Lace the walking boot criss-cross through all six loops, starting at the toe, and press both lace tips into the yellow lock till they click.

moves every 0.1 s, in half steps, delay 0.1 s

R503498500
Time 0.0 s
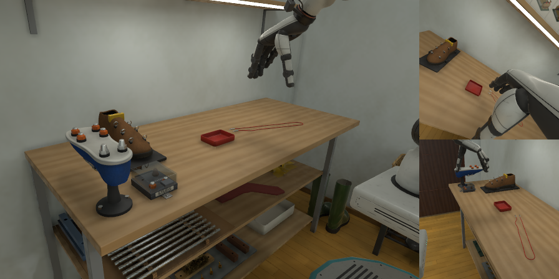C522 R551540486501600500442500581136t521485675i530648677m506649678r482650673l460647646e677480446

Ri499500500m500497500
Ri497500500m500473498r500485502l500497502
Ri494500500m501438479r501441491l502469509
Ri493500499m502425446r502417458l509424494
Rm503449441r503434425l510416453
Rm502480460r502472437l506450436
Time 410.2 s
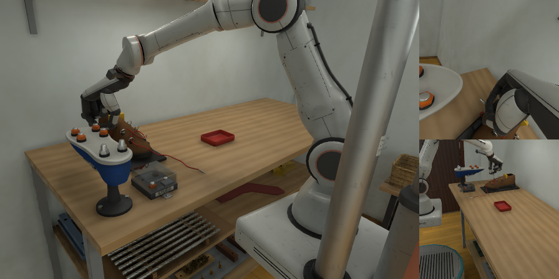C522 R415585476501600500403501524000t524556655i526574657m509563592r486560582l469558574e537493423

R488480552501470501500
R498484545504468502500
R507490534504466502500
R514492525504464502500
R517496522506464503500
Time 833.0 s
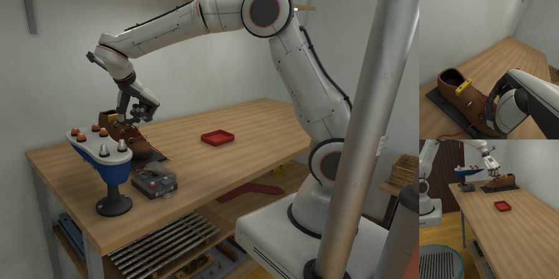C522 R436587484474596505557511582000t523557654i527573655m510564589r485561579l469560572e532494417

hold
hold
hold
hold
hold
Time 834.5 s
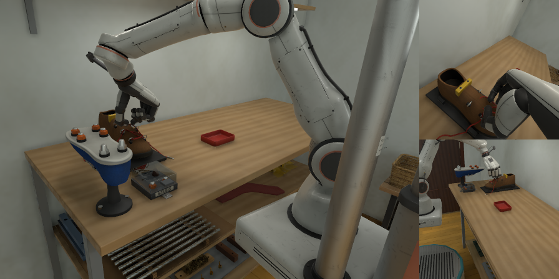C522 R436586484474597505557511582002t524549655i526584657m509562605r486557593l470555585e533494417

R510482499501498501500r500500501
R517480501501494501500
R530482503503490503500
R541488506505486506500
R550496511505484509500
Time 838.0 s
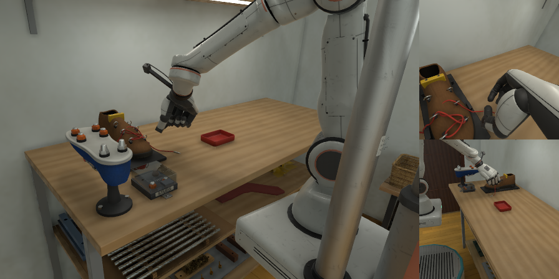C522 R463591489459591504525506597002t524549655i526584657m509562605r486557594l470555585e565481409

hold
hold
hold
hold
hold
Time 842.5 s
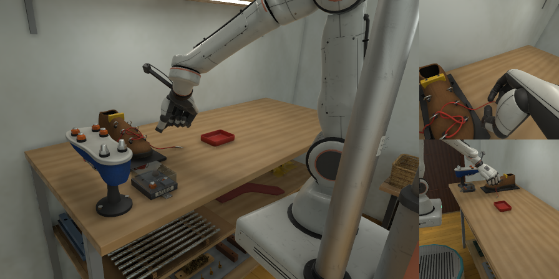C522 R463591489459591504525506597002t524549655i526584657m509562605r486557594l470555585e565481409

hold
hold
hold
hold
hold
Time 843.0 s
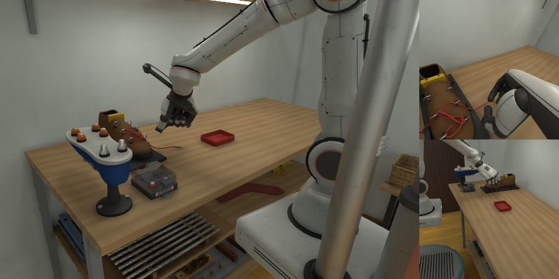C522 R463591489459591504525506597002t524549655i526584657m509562605r486557594l470555585e565481409

hold
hold
hold
hold
hold
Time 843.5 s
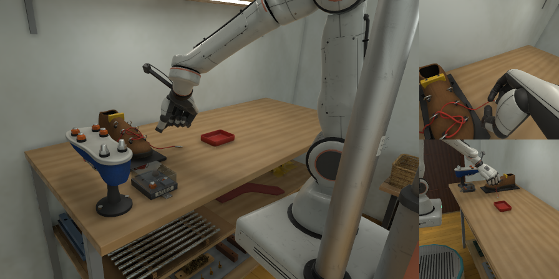C522 R463591489459591504525506597002t524549655i526584657m509562605r486557594l470555585e565481409

hold
hold
hold
hold
hold
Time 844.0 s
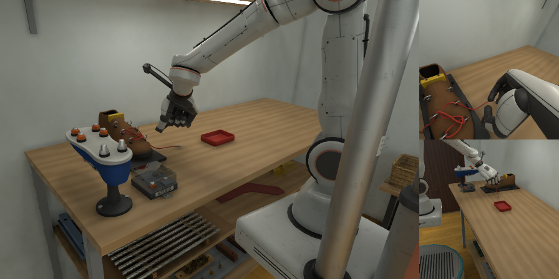C522 R463591489459591504525506597002t524549655i526584657m509562605r486557594l470555585e565481409

hold
hold
hold
hold
hold
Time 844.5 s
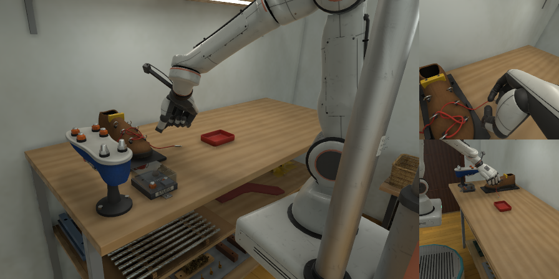C522 R463591489459591504525506597002t524549655i526584657m509562605r486557594l470555585e565481409

hold
R503502506500496497500i499501500
R505506512500488494500
R506512519501480489500
R506518524502472485500
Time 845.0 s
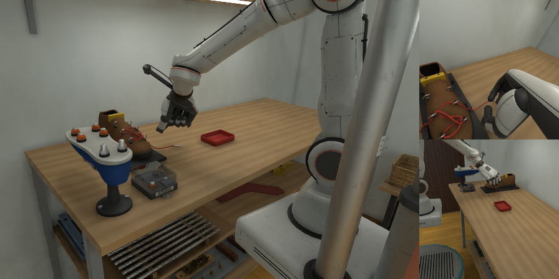C522 R464593490462593502519506598003t524549655i525585657m509562605r486557594l470555585e564481410

R507522529502466482500
R509524527502462482500
R506524522505460482500
R506528513506462483500
R507524507508464485500
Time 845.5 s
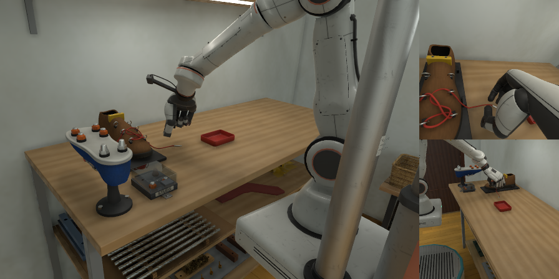C522 R466600497480598494485503599003t524549655i525585657m509562605r486557594l470555585e559483415

R506520503508468488500
R504514502506476492500
R503510500503486494500
R501504499501494499500
hold
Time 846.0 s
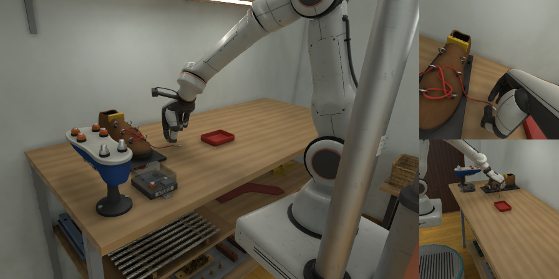C522 R467605497491600496463501593003t524549655i525585657m509562605r486557594l470555585e558484417

hold
R503498500500500500500
hold
hold
hold
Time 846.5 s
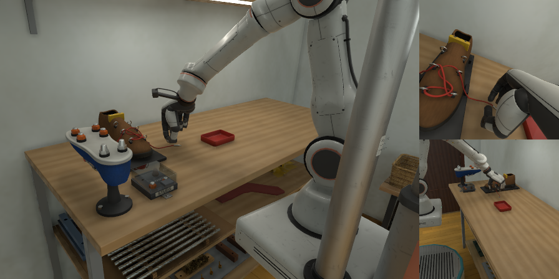C522 R467605498491599496462501593003t524549655i525585657m509562605r486557594l470555585e558484417

hold
hold
hold
hold
hold
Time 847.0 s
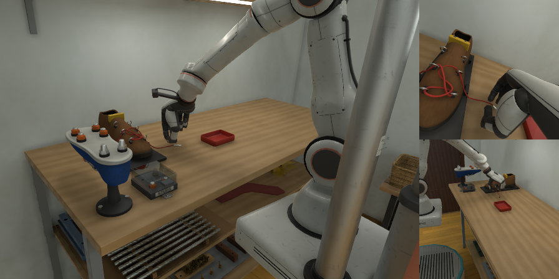C522 R467605498491599496462501593003t524549655i525585657m509562605r486557594l470555585e558484417

hold
hold
hold
hold
hold
hold
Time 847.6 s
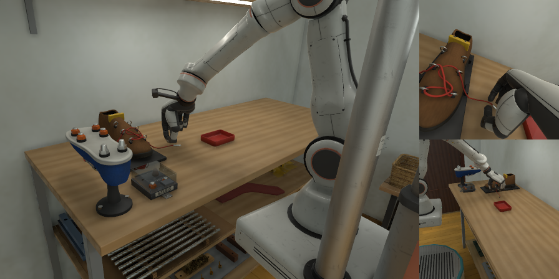C522 R467605498491599496462501593003t524549655i525585657m509562605r486557594l470555585e558484417

hold
hold
hold
hold
hold
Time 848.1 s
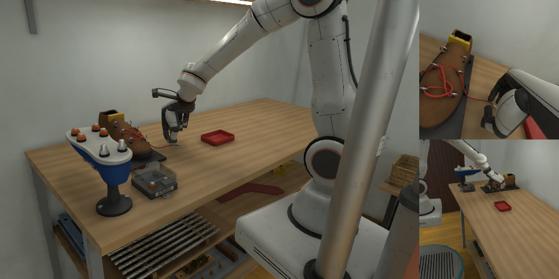C522 R467605498491599496462501593003t524549655i525585657m509562605r486557594l470555585e558484417

hold
hold
hold
hold
hold
hold
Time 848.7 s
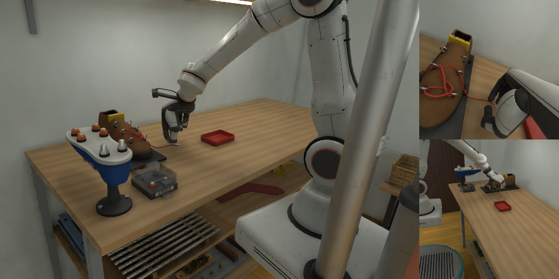C522 R467605498491599496462501593003t524549655i525585657m509562605r486557594l470555585e558484417

hold
hold
hold
hold
hold
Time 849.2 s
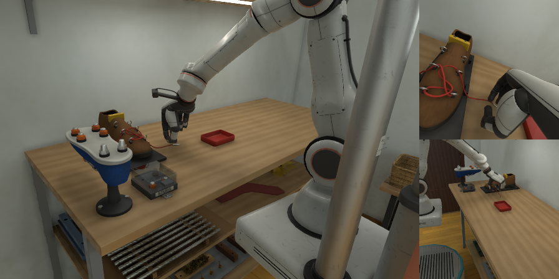C522 R467605498491599496462501593003t524549655i525585657m509562605r486557594l470555585e558484417

hold
hold
hold
hold
hold
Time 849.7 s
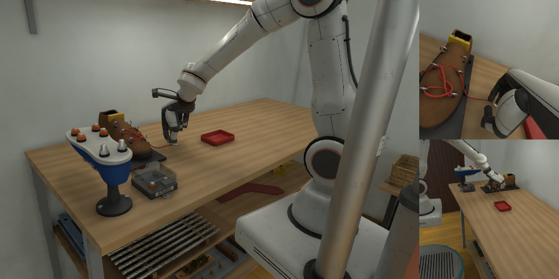C522 R467605498491599496462501593003t524549655i525585657m509562605r486557594l470555585e558484417

hold
hold
hold
hold
hold
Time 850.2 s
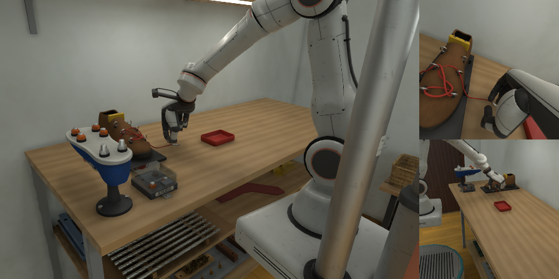C522 R467605498491599496462501593003t524549655i525585657m509562605r486557594l470555585e558484417

hold
hold
hold
hold
hold
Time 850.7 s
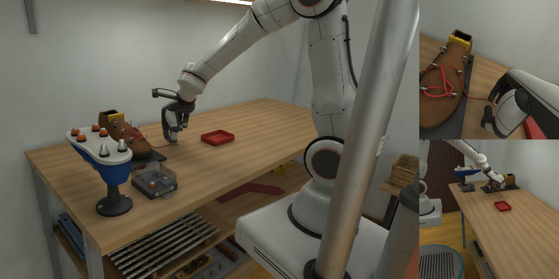C522 R467605498491599496462501593003t524549655i525585657m509562605r486557594l470555585e558484417

R499502501501496499500i500499500
R494506505503492497500
R489512512503484494500
R486514518505478493500
R484518518506476492500
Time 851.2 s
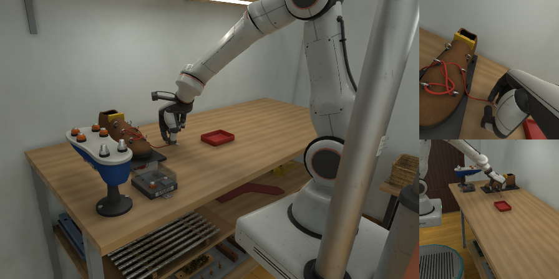C522 R465608500496600497452500588003t524549655i525584657m509562605r486557594l470555585e555485420

R485518516505478493500
R488518514503484494500
R495516510503490497500
R500514503503494500500
R501512501
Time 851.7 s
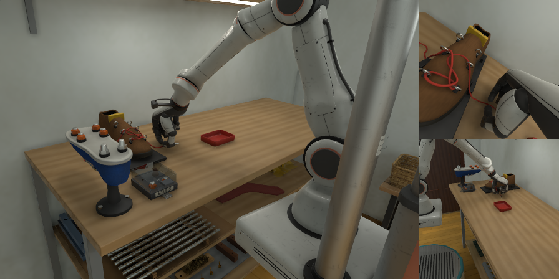C522 R462613503501600500440500580003t524549655i525584657m509562605r486557594l470555585e550488425

R501508499
R501504499
hold
hold
hold
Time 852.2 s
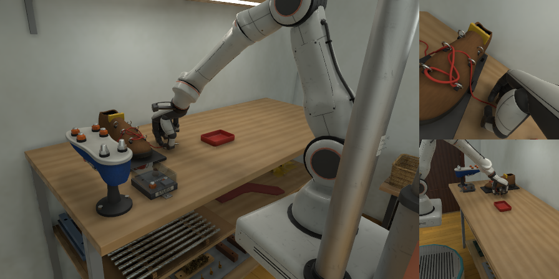C522 R462614503500600501440500580002t524549655i525584656m509562605r486557594l470555585e550488425

hold
hold
Ri500501501
hold
hold
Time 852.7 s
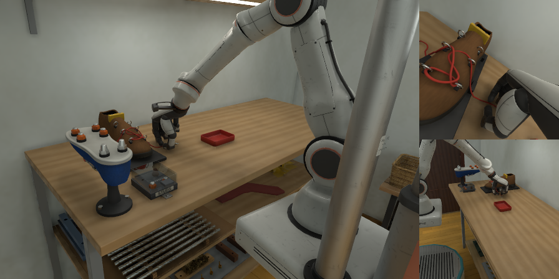C522 R462614503500600501440500580002t524549655i526584656m509562605r486557594l470555585e550488425

hold
hold
hold
Ri499501501
hold
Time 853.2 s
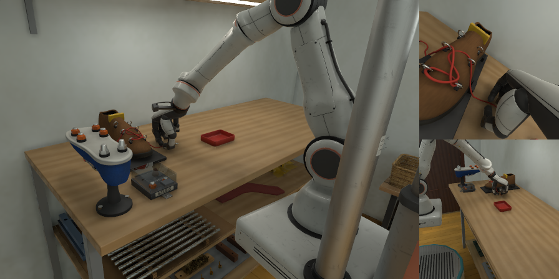C522 R462614503500600501440500580002t524549655i526584656m509562605r486557594l470555585e550488425

hold
hold
hold
hold
hold
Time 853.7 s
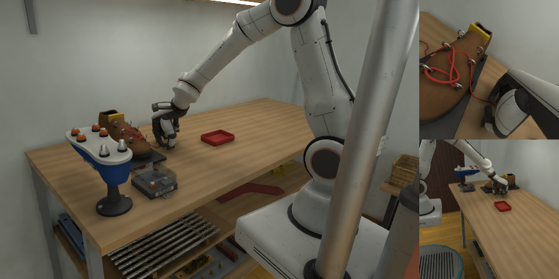C522 R462614503500600501440500580002t524549655i525584656m509562605r486557594l470555585e550488425

hold
hold
Ri499502501
hold
hold
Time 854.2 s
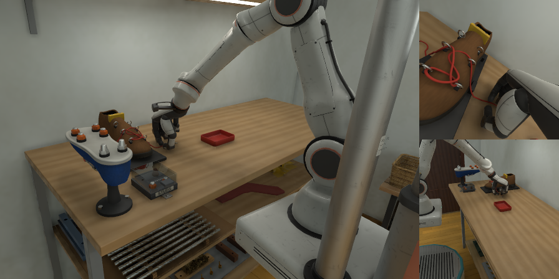C522 R462614503500600501440500580002t524549655i525584656m509562605r486557594l470555585e550488425

hold
hold
hold
hold
hold
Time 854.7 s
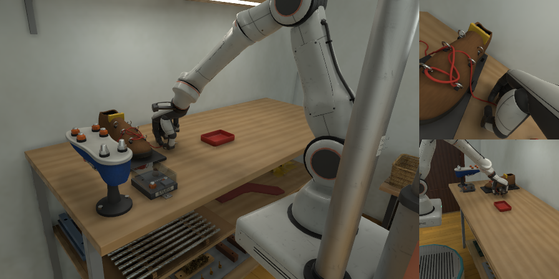C522 R462614503500600501440500580002t524549655i525584656m509562605r486557594l470555585e550488425

Ri499501502
hold
hold
Ri499502501
hold
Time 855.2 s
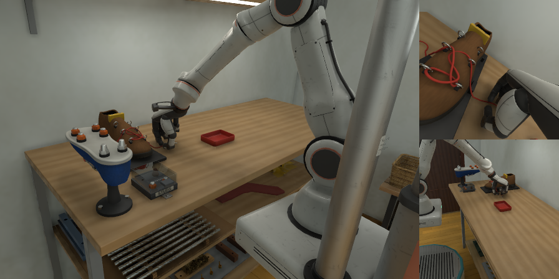C522 R462614503500600501440500580002t524549655i525584657m509562605r486557594l470555585e550488425

hold
hold
hold
hold
hold
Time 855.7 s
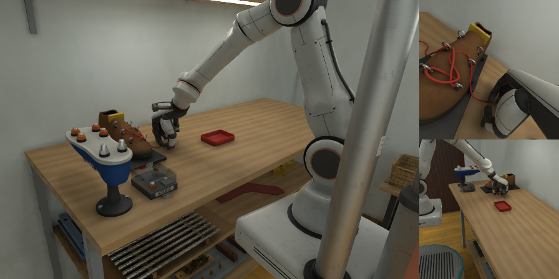C522 R462614503500600501440500580002t524549655i525584657m509562605r486557594l470555585e550488425

hold
hold
hold
hold
hold
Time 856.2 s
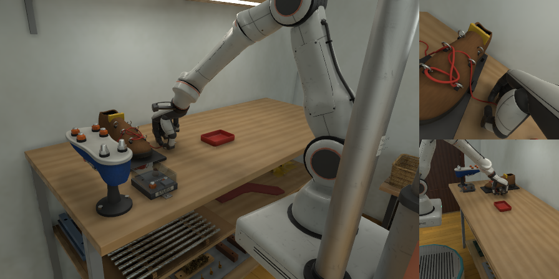C522 R462614503500600501440500580002t524549655i525584657m509562605r486557594l470555585e550488425

hold
hold
hold
hold
hold
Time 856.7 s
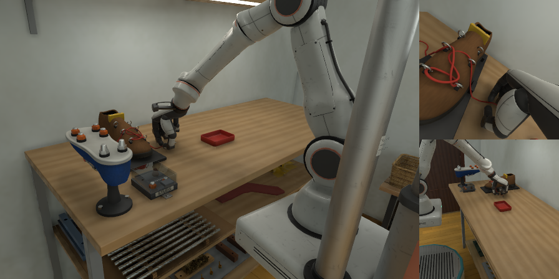C522 R462614503500600501440500580002t524549655i525584657m509562605r486557594l470555585e550488425

R500502503
R498502504t500503500i500498501
R500502503t500505500i501495501
Rt500505500i501495500
Rt500504500i501495500
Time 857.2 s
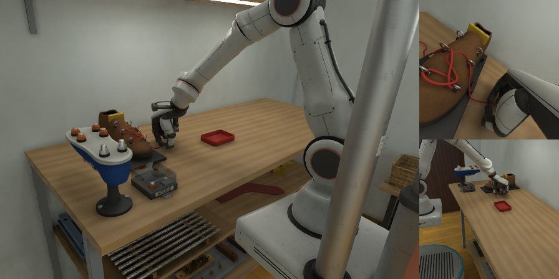C522 R462614504500600501440500580000t524554655i526580657m509562605r486557594l470555585e549488426

Rt500503500i500495500
Rt500504500i500496501
Rt500504500i500496500
Rt500504500i501496500
R504500499t500505499i501495499
